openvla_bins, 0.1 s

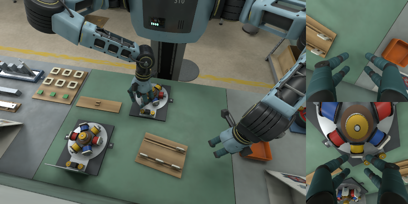R -58 -6 687, -13 68 72, 76 54 -37, 37, tips 19 -26 131, 19 27 131, -19 25 131, -19 -25 131. L 242 160 521, 0 53 85, 97 -21 14, 36, tips 18 26 131, 19 -26 131, -19 -26 131, -19 26 131. Base. Camera 647, 0 -53 -85

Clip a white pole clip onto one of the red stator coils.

122 137 110 134 126 119 83 128 128 128 128 128 128 128 128 128 128 128 128 111 128 128 125 138 144 83 128 128 128 128 128 128 128 128 128 128 128 128 128 128 128
